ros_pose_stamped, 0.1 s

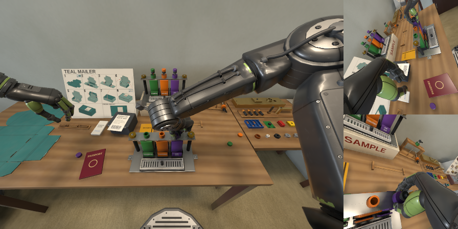R 404 -21 143, 0 0 -100, 83 -55 0, 23, tips 14 27 124, 24 64 125, 7 65 125, -10 43 56, -22 42 51. L 399 399 237, 0 0 -100, -47 88 -1, 14, tips 15 -32 124, 23 -61 126, 7 -61 125, -10 -40 66, -21 -39 59. Base. Head 0 43. Camera 104 3 530, 73 0 -68, 0 -100 0
right_pose: {position: {x: 0.4043, y: -0.0211, z: 0.1430}, orientation: {x: 0.881, y: 0.473, z: 0.001, w: 0.001}}
right_gripper: {position: 0.0230}
right_thumb: {thumb_x: 0.0145, thumb_y: 0.0268, thumb_z: 0.1240}
right_index: {index_x: 0.0242, index_y: 0.0642, index_z: 0.1253}
right_middle: {middle_x: 0.0066, middle_y: 0.0654, middle_z: 0.1250}
right_ring: {ring_x: -0.0099, ring_y: 0.0426, ring_z: 0.0559}
right_little: {little_x: -0.0218, little_y: 0.0416, little_z: 0.0511}
left_pose: {position: {x: 0.3989, y: 0.3993, z: 0.2370}, orientation: {x: -0.242, y: 0.970, z: -0.003, w: 0.001}}
left_gripper: {position: 0.0139}
left_thumb: {thumb_x: 0.0148, thumb_y: -0.0322, thumb_z: 0.1242}
left_index: {index_x: 0.0235, index_y: -0.0614, index_z: 0.1256}
left_middle: {middle_x: 0.0065, middle_y: -0.0608, middle_z: 0.1251}
left_ring: {ring_x: -0.0097, ring_y: -0.0400, ring_z: 0.0659}
left_little: {little_x: -0.0213, little_y: -0.0387, little_z: 0.0593}
base: {forward: 0.0000, left: 0.0000, turn_left: 0.000}
head: {pan: 0.000, tilt: 0.749}

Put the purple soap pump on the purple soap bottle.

right_pose: {position: {x: 0.4033, y: -0.0200, z: 0.1421}, orientation: {x: 0.966, y: 0.258, z: 0.000, w: 0.001}}
right_gripper: {position: 0.0080}
right_thumb: {thumb_x: 0.0183, thumb_y: 0.0545, thumb_z: 0.1141}
right_index: {index_x: 0.0218, index_y: 0.0495, index_z: 0.1202}
right_middle: {middle_x: 0.0054, middle_y: 0.0526, middle_z: 0.1200}
right_ring: {ring_x: -0.0101, ring_y: 0.0421, ring_z: 0.0564}
right_little: {little_x: -0.0215, little_y: 0.0417, little_z: 0.0512}
left_pose: {position: {x: 0.3992, y: 0.3988, z: 0.2372}, orientation: {x: -0.242, y: 0.970, z: -0.003, w: 0.001}}
left_thumb: {thumb_x: 0.0148, thumb_y: -0.0324, thumb_z: 0.1241}
left_index: {index_x: 0.0233, index_y: -0.0620, index_z: 0.1253}
left_middle: {middle_x: 0.0065, middle_y: -0.0613, middle_z: 0.1244}
left_ring: {ring_x: -0.0097, ring_y: -0.0400, ring_z: 0.0660}
left_little: {little_x: -0.0210, little_y: -0.0386, little_z: 0.0592}
base: {forward: 0.0001, left: 0.0001, turn_left: 0.000}
head: {pan: 0.002, tilt: 0.749}
